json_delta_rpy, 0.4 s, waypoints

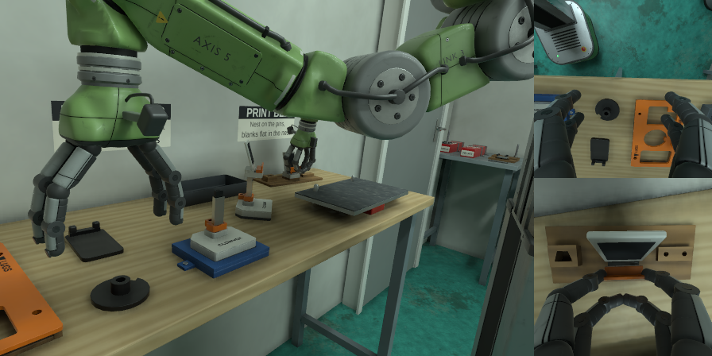R 524 -464 50, 15 -10 -98, -39 -92 4, 47, tips 19 -30 146, 18 33 146, -18 5 140, -18 -6 140. L 373 439 161, 0 0 -100, 25 97 0, 118, tips 19 67 147, 18 -67 147, -18 -67 147, -18 67 146. Base. Camera 53 697 318, 44 -86 -24, -88 -47 7

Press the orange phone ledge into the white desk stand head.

{"right": {"position": {"x": 0.0, "y": 0.0, "z": -10.0}, "rotation": {"roll": -0.3, "pitch": 0.0, "yaw": 0.0}, "grip": 0.26, "thumb": {"thumb_x": 0.0, "thumb_y": 32.2, "thumb_z": -11.8}, "index": {"index_x": 0.0, "index_y": -45.1, "index_z": -19.1}, "middle": {"middle_x": 0.0, "middle_y": -13.8, "middle_z": -7.2}, "ring": {"ring_x": 0.0, "ring_y": 14.6, "ring_z": -7.9}}, "left": {"position": {"x": 0.5, "y": -0.7, "z": 0.2}, "rotation": {"roll": 0.0, "pitch": 0.0, "yaw": -0.6}, "grip": 0.95, "thumb": {"thumb_x": 0.0, "thumb_y": 0.9, "thumb_z": 0.0}, "index": {"index_x": 0.0, "index_y": 0.1, "index_z": 0.1}, "middle": {"middle_x": 0.0, "middle_y": -0.1, "middle_z": -0.1}, "ring": {"ring_x": 0.0, "ring_y": 0.5, "ring_z": 0.0}}, "base": {"forward": 0.1, "left": 0.1, "turn_left": 0.0}}
